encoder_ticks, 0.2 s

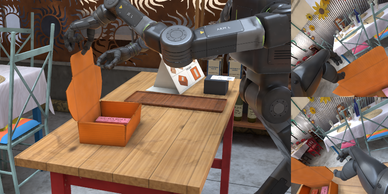R joints 9 54 -5 95 76 -33 55, 544 -367 200, 45 78 -43, 84 -53 -9, 34, tips 15 22 124, 23 71 125, 6 71 125, -10 40 66, -21 39 60. L joints 78 0 -60 67 31 -71 41, 639 -91 322, 26 -8 -96, -92 29 -27, 30, tips 15 -25 124, 24 -69 125, 6 -70 125, -10 -40 66, -21 -39 60. Torso joints 358. Base. Camera 550 1334 574, -10 -95 -29, -99 11 0
2152,2663,1993,3131,2912,1669,2677,34,15,22,124,23,71,125,6,71,125,-10,40,66,-21,39,60,2935,2048,1370,2815,2404,1242,2512,30,15,-25,124,24,-69,125,6,-70,125,-10,-40,66,-21,-39,60,358,0,0,2048

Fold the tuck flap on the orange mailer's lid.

2152,2663,1994,3130,2913,1670,2676,34,15,23,125,24,71,126,6,71,126,-9,40,66,-21,39,60,2915,2052,1363,2823,2391,1252,2520,30,15,-24,124,24,-69,125,6,-69,125,-10,-40,67,-21,-39,60,358,0,0,2048
